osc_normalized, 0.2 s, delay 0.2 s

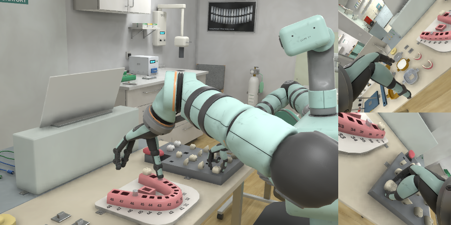R 420 -228 50, 0 0 -100, 100 -2 0, 19, tips 13 17 104, 13 61 105, 5 37 62. L 348 370 267, 0 0 -100, -100 0 0, 81, tips 13 10 103, 18 -89 104, 3 -90 105. Base. Camera -63 947 556, 50 -84 -23, -86 -52 2

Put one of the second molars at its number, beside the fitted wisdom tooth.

[-0.001, 0.000, -0.003, 0.000, 0.000, 0.000, 1.00, 0.005, 0.064, -0.016, 0.009, -0.056, -0.016, 0.000, -0.001, -0.017, 0.000, 0.000, 0.000, 0.000, 0.000, 0.000, -1.00, 0.000, 0.000, 0.000, 0.000, 0.000, 0.000, 0.000, 0.000, 0.000, 0.000, 0.000, 0.000]
